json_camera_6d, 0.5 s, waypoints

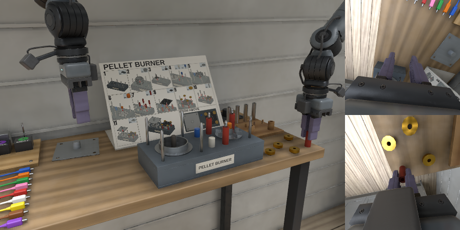R 429 61 836, 3 95 31, -33 -28 90, 17. L -213 0 617, 3 95 31, -51 -25 82, 36. Base. Camera 373, -3 -95 -31
{"right": {"position": [0.429, 0.061, 0.836], "rotation": [-0.942, 0.131, -0.310, -0.335, -0.283, 0.899], "gripper": 0.017}, "left": {"position": [-0.213, 0.000, 0.617], "rotation": [-0.863, 0.182, -0.472, -0.505, -0.254, 0.825], "gripper": 0.036}, "base": [0.000, 0.000, 0.000]}

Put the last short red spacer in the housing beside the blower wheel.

{"right": {"position": [0.279, -0.038, 0.762], "rotation": [-0.942, 0.130, -0.309, -0.334, -0.285, 0.899], "gripper": 0.009}, "left": {"position": [-0.213, 0.000, 0.617], "rotation": [-0.863, 0.183, -0.472, -0.505, -0.254, 0.825], "gripper": 0.036}, "base": [0.000, 0.000, 0.000]}
